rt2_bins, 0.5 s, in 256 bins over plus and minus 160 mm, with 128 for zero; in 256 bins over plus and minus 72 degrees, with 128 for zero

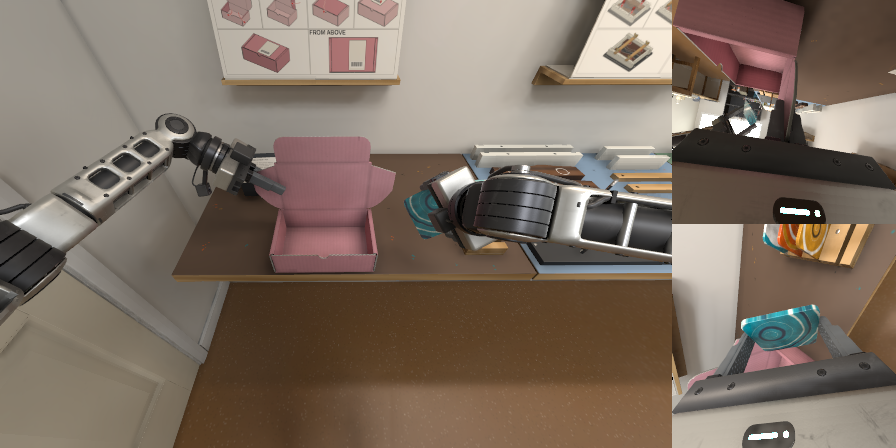R 457 -192 158, 72 -5 -69, -63 -48 -61, 89. L 555 124 133, 1 -82 -57, 100 1 1, 3. Base. Head 0 47. Camera 120 0 481, 68 0 -73, 0 -100 0

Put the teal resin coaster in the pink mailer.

0 132 218 121 188 161 59 72 128 128 128 128 128 128 255 128 128 128 128 128
